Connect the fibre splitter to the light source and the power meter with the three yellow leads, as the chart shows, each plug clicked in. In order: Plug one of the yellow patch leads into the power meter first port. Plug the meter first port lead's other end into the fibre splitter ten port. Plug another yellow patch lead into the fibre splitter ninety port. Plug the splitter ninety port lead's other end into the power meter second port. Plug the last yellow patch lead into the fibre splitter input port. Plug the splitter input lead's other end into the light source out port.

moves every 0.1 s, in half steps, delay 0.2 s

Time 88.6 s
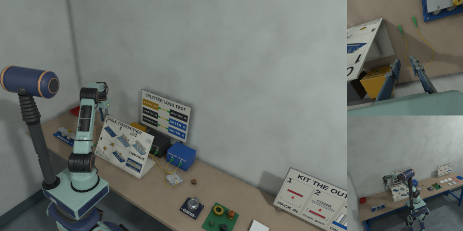C532 R384753616501600499410501544034e395652533

R459574422500492502500
R475576434500496500500
R489572451
R498562470498498500500
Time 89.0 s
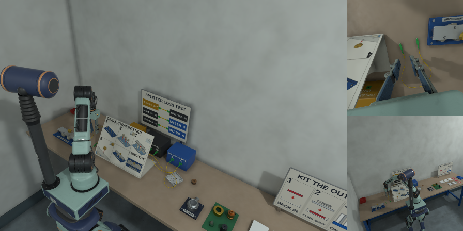C532 R372768598501600501406500534034e391648528

R503542485
R503526493
R503512495
hold
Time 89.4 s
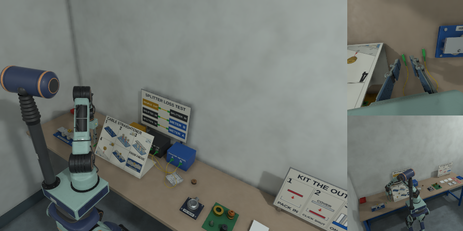C532 R372780593501600500405501533034e390651531

hold
hold
R503508506500500500492
R506518511
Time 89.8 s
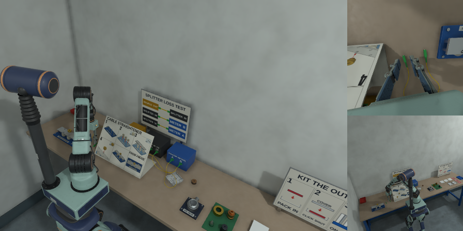C532 R372780592501600500405501533034e391651531

R507522513
R506522511500500502500
R508522511
R508522511
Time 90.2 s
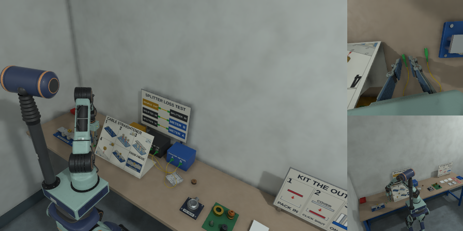C532 R373785594500600500405500533026e391654534

R505520507
R503518507
R503512506
R500508502
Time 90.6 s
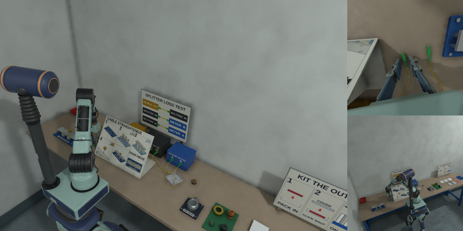C532 R375789596500600500405500533026e392657537

hold
R500504500500500500474
hold
hold
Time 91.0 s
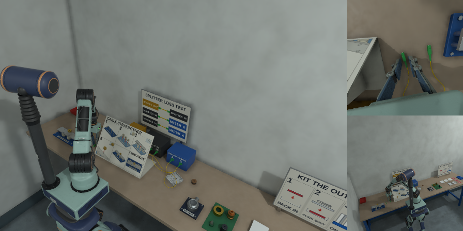C532 R375790597500600500405500533025e391658537

hold
hold
hold
hold
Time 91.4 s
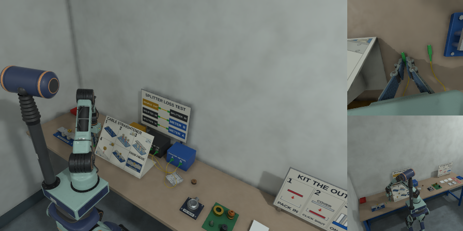C532 R375790597500600500405500533008e391658538

hold
R498486500
R499466504500498500500
R501436514502494500500
R506412529500488500500
R515402548500476500500
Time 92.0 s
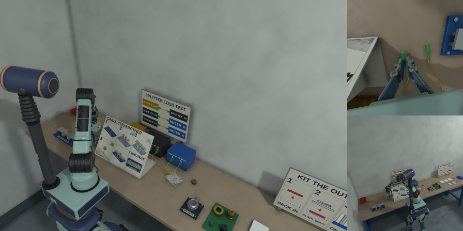C532 R375783598500600501405500531008e392654534

R529406566500464500500
R547420573500452500500
R562436568500444500500
R577454548500438500500
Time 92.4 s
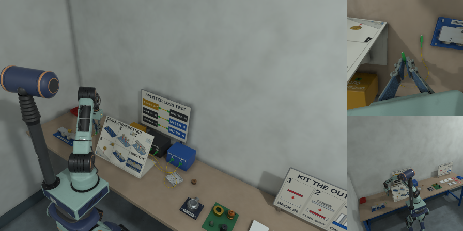C532 R380762611500600501400500505008e398653534

R588466526500436500500
R600478499500438500500
R610484479502442500500
R612490460502450500500
